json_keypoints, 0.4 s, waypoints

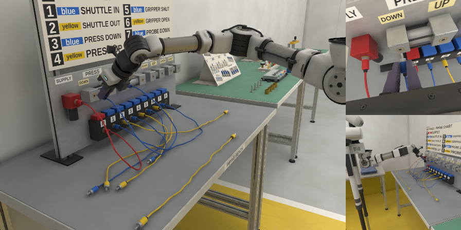R 950 179 225, 71 0 -71, -1 -100 0, 14. Base. Camera 231 880 488, 50 -80 -33, -85 -53 -3
{"arm": {"points": [865.2, 179.5, 309.6, 950.2, 195.7, 224.7, 949.8, 162.1, 224.6]}, "base": [0.0, 0.0, 0.000]}

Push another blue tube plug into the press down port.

{"arm": {"points": [877.3, 179.7, 315.3, 955.1, 190.8, 224.1, 955.3, 170.8, 224.0]}}
